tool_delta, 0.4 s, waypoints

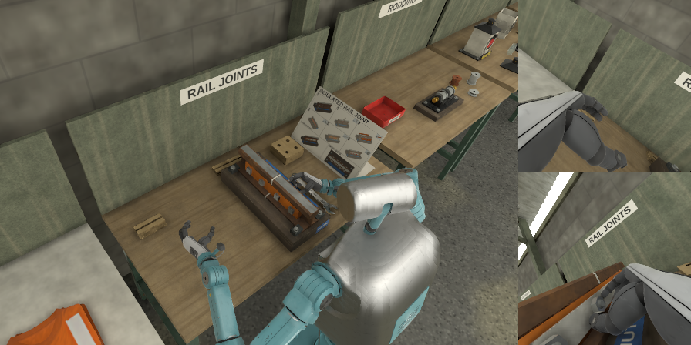R 238 1216 1029, -83 15 -54, -56 -35 75, 22, tips 15 21 124, 15 72 125, 6 43 74. L -119 1148 765, 16 26 95, 99 0 -17, 72, tips 15 -3 125, 24 -90 125, 6 -90 125. Base. Camera 1329, 6 74 67, 100 -8 0

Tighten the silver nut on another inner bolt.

R500503500505498524500t500500500i500500500m500500500 Lt500500500i500500500m500500500 B500500500
